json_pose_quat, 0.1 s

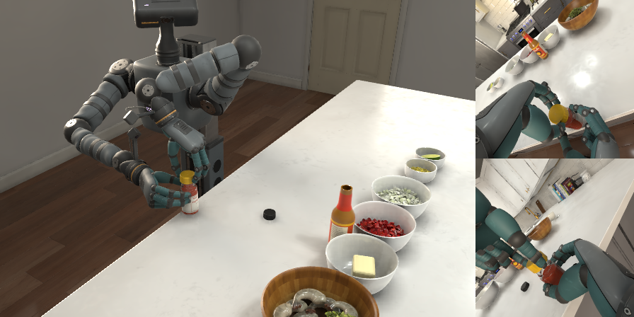R 372 315 59, -44 88 -17, 89 45 1, 37, tips 15 20 124, 24 72 125, 6 71 125, -10 43 56, -22 42 51. L 368 316 107, 0 0 -100, 15 -99 0, 32, tips 15 -24 124, 24 -71 125, 6 -70 125, -10 -43 56, -22 -42 51. Camera 1147 967 684, -74 -48 -47, -54 84 0
{"right": {"position": [0.372, 0.315, 0.059], "rotation": [0.546, -0.400, -0.652, -0.340], "gripper": 0.037, "thumb": [0.015, 0.020, 0.124], "index": [0.024, 0.072, 0.125], "middle": [0.006, 0.071, 0.125], "ring": [-0.010, 0.043, 0.056], "little": [-0.022, 0.042, 0.051]}, "left": {"position": [0.368, 0.316, 0.107], "rotation": [0.001, 0.997, 0.073, -0.001], "gripper": 0.032, "thumb": [0.015, -0.024, 0.124], "index": [0.024, -0.071, 0.125], "middle": [0.006, -0.070, 0.125], "ring": [-0.010, -0.043, 0.056], "little": [-0.022, -0.042, 0.051]}}

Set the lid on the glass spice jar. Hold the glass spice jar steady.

{"right": {"position": [0.372, 0.315, 0.058], "gripper": 0.022, "thumb": [0.016, 0.037, 0.121], "index": [0.023, 0.062, 0.124], "middle": [0.006, 0.063, 0.123]}, "left": {"position": [0.369, 0.316, 0.107], "rotation": [0.002, 0.997, 0.073, -0.001], "gripper": 0.017, "thumb": [0.015, -0.040, 0.120], "index": [0.022, -0.061, 0.123], "middle": [0.006, -0.063, 0.123], "little": [-0.022, -0.042, 0.050]}}
